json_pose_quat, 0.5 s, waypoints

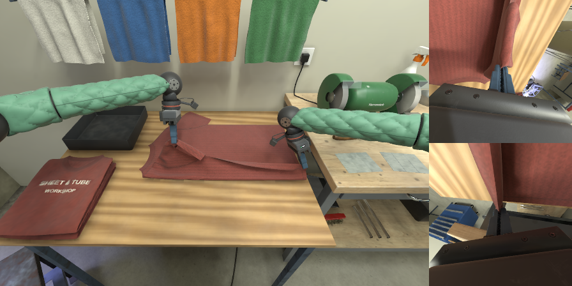R 684 -360 840, -37 -38 -85, 92 1 -40, 4. L 732 158 931, -40 -1 -92, -92 -1 40, 3. Base. Head 0 41. Camera 150 -1 1432, 75 0 -66, 0 -100 0
{"right": {"position": [0.684, -0.360, 0.840], "rotation": [0.007, -0.648, -0.710, 0.276], "gripper": 0.004}, "left": {"position": [0.732, 0.158, 0.931], "rotation": [0.145, 0.696, -0.689, -0.141], "gripper": 0.003}, "base": [0.000, 0.000, 0.000], "head": [0.002, 0.716]}

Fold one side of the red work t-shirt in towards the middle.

{"right": {"position": [0.699, -0.360, 0.832], "rotation": [0.040, -0.634, -0.710, 0.303], "gripper": 0.001}, "left": {"position": [0.782, 0.158, 0.893], "rotation": [0.174, 0.688, -0.683, -0.172], "gripper": 0.000}, "head": [0.005, 0.717]}
